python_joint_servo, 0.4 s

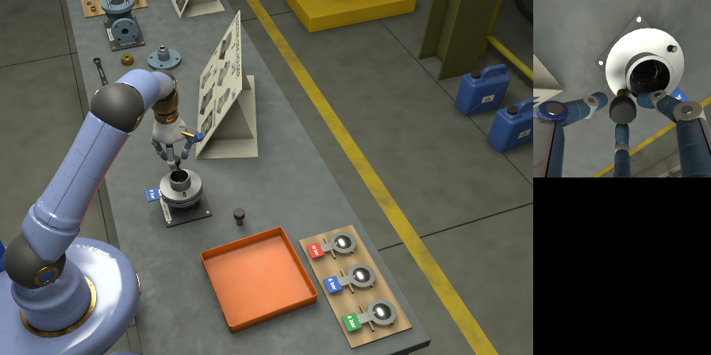R joints -20 41 39 95 -31 55 -124, 394 363 144, 0 -1 -100, -97 -25 0, 41, tips 0 -28 147, 25 14 147, -25 14 147. Torso joints 562. Base. Camera 284 -742 1222, 22 65 -73, 95 -32 0
arm.servo_j([-0.347, 0.724, 0.688, 1.659, -0.545, 0.963, -2.164])
arm.gripper.move(0.041)
arm.move_thumb(0.000, -0.028, 0.147)
arm.move_index(0.025, 0.014, 0.147)
arm.move_middle(-0.025, 0.014, 0.147)
torso.move(0.562)
base.move(0.000, 0.000, 0.000)

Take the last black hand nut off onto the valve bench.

arm.servo_j([-0.489, 0.668, 0.478, 1.652, -0.371, 0.925, -1.358])
arm.gripper.move(0.040)
arm.move_thumb(0.000, -0.028, 0.146)
arm.move_middle(-0.024, 0.014, 0.147)
